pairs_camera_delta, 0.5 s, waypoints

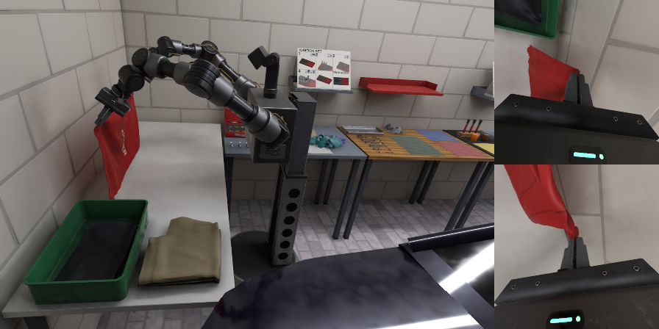R -622 -432 1591, -67 69 28, -73 -55 -40, 2. L -553 -160 1083, -66 73 20, -73 -56 -39, 2. Base. Camera 1626, 7 -88 -46

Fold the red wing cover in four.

R: position x=-6 y=+14 z=+9 rotation rx=+0.0 ry=-0.1 rz=+0.1 grip=-2 | L: position x=-5 y=+16 z=+6 rotation rx=+0.0 ry=+0.0 rz=+0.1 grip=-2 | base forward=+0 left=+0 turn_left=+0.0
